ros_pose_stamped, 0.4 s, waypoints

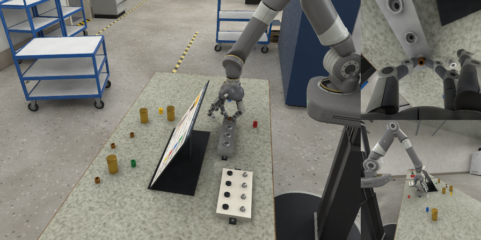R 486 57 72, 0 0 -100, 94 -34 0, 15, tips 0 -19 175, 30 96 176, 0 19 177, -30 96 176. Base. Camera 303 1326 854, 27 -80 -54, -95 -31 -2
pose: {position: {x: 0.4858, y: 0.0571, z: 0.0721}, orientation: {x: -0.817, y: -0.576, z: 0.001, w: 0.002}}
gripper: {position: 0.0146}
thumb: {thumb_x: 0.0000, thumb_y: -0.0188, thumb_z: 0.1754}
index: {index_x: 0.0303, index_y: 0.0956, index_z: 0.1762}
middle: {middle_x: 0.0000, middle_y: 0.0191, middle_z: 0.1774}
ring: {ring_x: -0.0303, ring_y: 0.0957, ring_z: 0.1762}
base: {forward: 0.0000, left: 0.0000, turn_left: 0.000}

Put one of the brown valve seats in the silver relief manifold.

pose: {position: {x: 0.4858, y: 0.0572, z: 0.0721}, orientation: {x: -0.817, y: -0.576, z: 0.001, w: 0.002}}
gripper: {position: 0.0162}
thumb: {thumb_x: 0.0000, thumb_y: -0.0210, thumb_z: 0.1755}
index: {index_x: 0.0303, index_y: 0.0956, index_z: 0.1763}
middle: {middle_x: 0.0000, middle_y: 0.0212, middle_z: 0.1775}
ring: {ring_x: -0.0303, ring_y: 0.0956, ring_z: 0.1763}
